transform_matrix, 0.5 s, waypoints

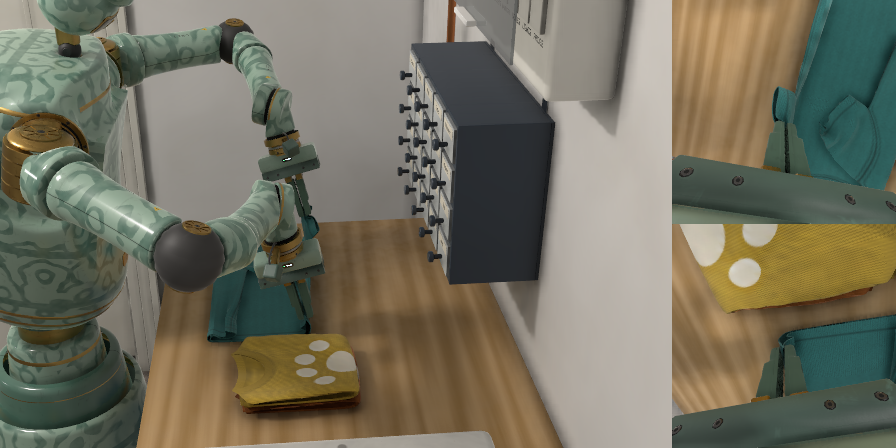R 486 -184 798, 24 0 -97, -97 0 -24, 5. L 496 80 862, 26 -26 -93, -96 0 -26, 2. Base. Camera 456 -1480 1631, 6 89 -46, 100 -7 -1
right matrix: -0.003 -0.972 0.236 0.486 -1.000 0.003 -0.003 -0.184 0.003 -0.236 -0.972 0.798; gripper: 0.005
left matrix: -0.071 -0.964 0.255 0.496 -0.967 0.003 -0.255 0.080 0.245 -0.265 -0.933 0.862; gripper: 0.002
base: 0.000 0.000 0.000

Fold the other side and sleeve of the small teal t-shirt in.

right matrix: -0.004 -0.942 0.335 0.468 -1.000 0.002 -0.007 -0.184 0.006 -0.335 -0.942 0.798; gripper: 0.006
left matrix: -0.083 -0.938 0.337 0.445 -0.976 0.009 -0.216 0.079 0.200 -0.347 -0.917 0.853; gripper: 0.000
